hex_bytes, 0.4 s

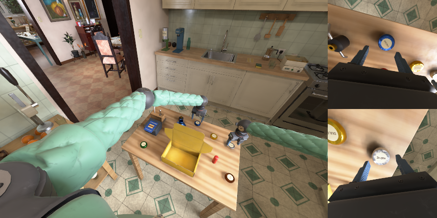R 523 816 501, 0 100 0, 100 0 4, 73. L 292 792 732, 0 100 -1, 88 0 -47, 74. Base. Camera 1624, 0 67 74, 100 1 0

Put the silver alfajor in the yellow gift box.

80080080080080080056185389691380080080053C800800800
